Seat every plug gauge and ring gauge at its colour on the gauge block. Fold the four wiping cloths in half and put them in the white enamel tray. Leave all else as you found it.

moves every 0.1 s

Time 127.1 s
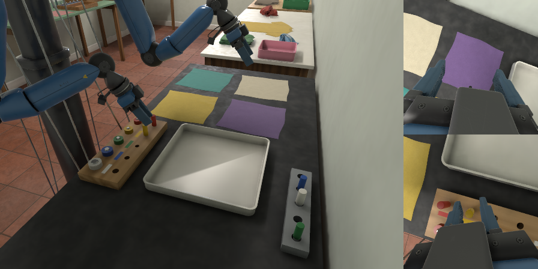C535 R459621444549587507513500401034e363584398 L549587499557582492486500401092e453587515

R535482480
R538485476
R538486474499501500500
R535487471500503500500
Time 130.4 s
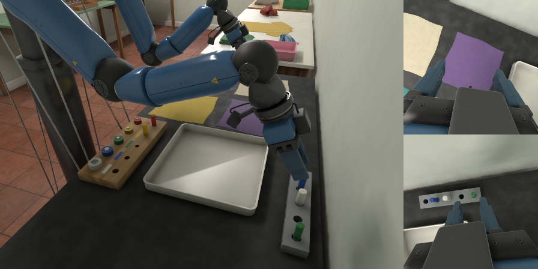C535 R552588346547587485469500405034e455559388 L550587499557582492486500401092e453587515

R500509500e499510501 L500509500e500509500
R499515500e500516500 L500515500e500516500
R500520500e499520500 L500520500e500520500
R500525500e499522501 L500524500e498522500
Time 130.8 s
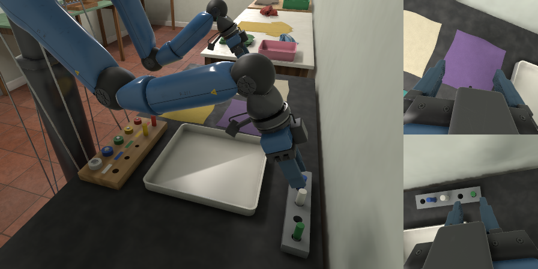C535 R552595346547587485469500405034e455566388 L550593499557582492486500401092e453593515

R500525500e499522501 L500525500e497521501
R500522500e499521501 L499522500e498521500
R499520500e500521500 L499520501e500521500
R499519500e500521500 L500519501e501521500
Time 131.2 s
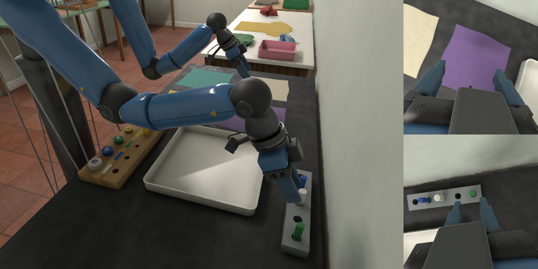C535 R552606346548587485469500405034e455575388 L549604499557582492486500401092e452603515

R500520500e500521500 L500520500e501521500
R500521500e500521501 L500521500e500521500
R500521501e500521501 L500521500e500521500
R500521501e500521501 L500521500e500521500
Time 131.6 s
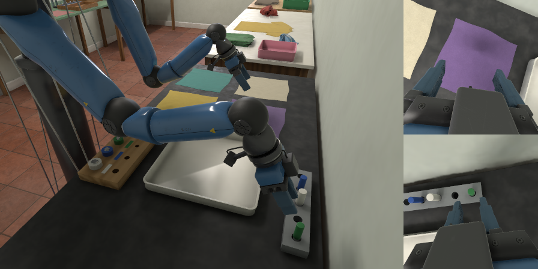C535 R552615346547587485469500405034e454585388 L550613499557582492486500401092e452612515

R500520500e500521500 L499520500e500521500
R499520500e500521500 L499520500e500521500
R499520500e500521500 L500520500e500520500
R500519500e500520500 L500518500e501520500
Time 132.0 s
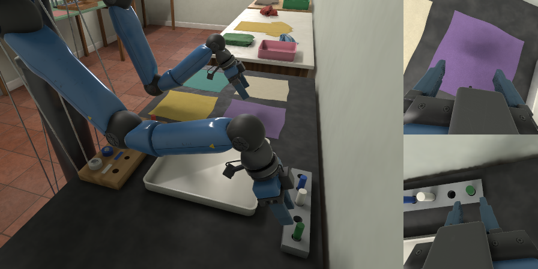C535 R552624346547587485469500405034e454594388 L549623499557582492486500401092e452622515

R500514500e501519500 L500514500e504519499
R500508500e501513500 L500508500e504513499
hold
hold
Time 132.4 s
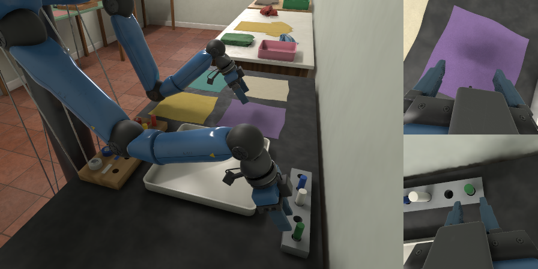C535 R552629346547587485469500405034e455600388 L550627499557582492486500401092e454627515

hold
hold
hold
R503502499
